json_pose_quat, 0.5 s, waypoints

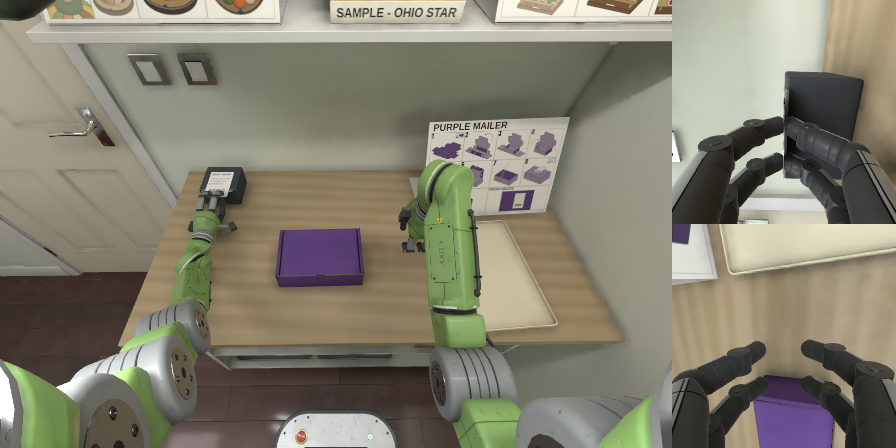R 536 -188 164, 26 0 -97, -97 0 -26, 30, tips 18 -23 146, 18 23 147, -18 23 147, -18 -23 147. L 748 382 75, 100 1 0, 0 0 -100, 0, tips 19 5 146, 18 -6 146, -18 -6 146, -18 5 145. Base. Head 0 53. Camera 109 1 779, 60 0 -80, 0 -100 0
{"right": {"position": [0.536, -0.188, 0.164], "rotation": [0.090, -0.702, 0.700, -0.094], "gripper": 0.030, "thumb": [0.018, -0.023, 0.146], "index": [0.018, 0.023, 0.147], "middle": [-0.018, 0.023, 0.147], "ring": [-0.018, -0.023, 0.147]}, "left": {"position": [0.748, 0.382, 0.075], "rotation": [0.501, -0.504, 0.497, -0.498], "gripper": 0.000, "thumb": [0.019, 0.005, 0.146], "index": [0.018, -0.006, 0.146], "middle": [-0.018, -0.006, 0.146], "ring": [-0.018, 0.005, 0.145]}, "base": [0.000, 0.000, 0.000], "head": [0.001, 0.923]}

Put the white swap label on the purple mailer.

{"right": {"position": [0.536, -0.189, 0.164], "thumb": [0.018, -0.024, 0.147]}, "left": {"position": [0.737, 0.381, 0.115], "rotation": [0.517, -0.488, 0.480, -0.514], "thumb": [0.019, -0.006, 0.139], "index": [0.018, 0.011, 0.136], "middle": [-0.018, 0.011, 0.138], "ring": [-0.018, -0.010, 0.137]}}
